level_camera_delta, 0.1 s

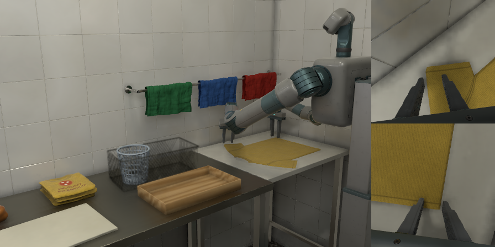R 598 683 2406, -1 100 0, -59 0 81, 43. L 254 667 2244, -4 91 42, 100 0 9, 42. Base. Camera 710, -1 24 97, 100 2 0

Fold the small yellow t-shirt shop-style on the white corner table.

R500505503500500500497 L497513517500500500500 B500500500
